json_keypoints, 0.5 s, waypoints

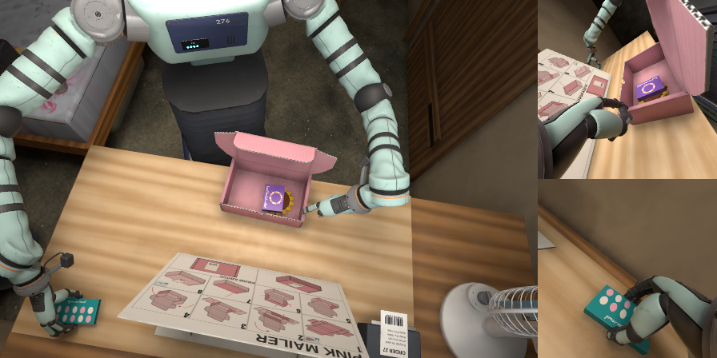R 678 -422 776, 7 26 -96, 97 -26 0, 50, tips 13 9 105, 18 71 106, 4 72 105. L 571 206 831, -13 4 -99, -11 99 5, 0, tips 28 -66 80, 24 -92 102, 5 -34 54. Base. Camera 770 -19 1600, -37 13 -92, 21 98 5
{"right": {"points": [669.2, -453.3, 891.3, 644.1, -412.6, 775.8, 711.4, -430.6, 775.9], "thumb": [12.5, 9.0, 104.6], "index": [18.3, 70.7, 105.5], "middle": [4.0, 71.8, 105.2]}, "left": {"points": [587.1, 201.3, 950.3, 570.3, 215.9, 832.0, 572.4, 196.0, 830.9], "thumb": [27.6, -65.8, 79.7], "index": [24.2, -92.0, 102.1], "middle": [4.7, -33.6, 53.8]}, "base": [0.0, 0.0, 0.000]}

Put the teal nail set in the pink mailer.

{"right": {"points": [642.4, -420.7, 956.0, 616.9, -383.3, 841.6, 671.4, -388.9, 840.7], "thumb": [13.4, 25.2, 102.5], "index": [17.7, 58.5, 104.3], "middle": [3.7, 67.4, 104.9]}, "left": {"points": [585.8, 200.8, 946.3, 569.6, 216.9, 828.0, 571.9, 197.0, 826.7], "index": [22.8, -87.9, 103.3], "middle": [4.7, -33.6, 53.7]}, "base": [0.0, 0.1, 0.000]}
